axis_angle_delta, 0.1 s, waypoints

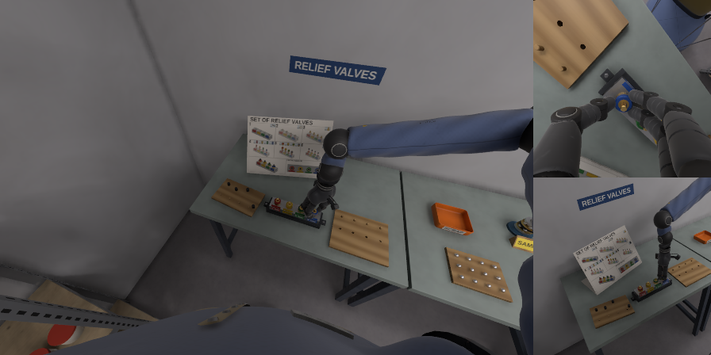R 588 -151 79, 1 0 -100, -49 87 0, 19, tips 0 -22 177, 15 20 178, -15 20 178. Base. Camera 134 3 821, 63 8 -77, 12 -99 0

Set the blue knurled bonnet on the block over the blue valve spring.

position: -0.1 0.0 0.1; rotation: 0.00 0.00 -1.00 35.4; gripper: 0.5; thumb: 0.0 0.9 -0.4; index: 0.0 -0.6 -0.2; middle: 0.0 -0.7 -0.2
base: 0.0 0.0 0.0
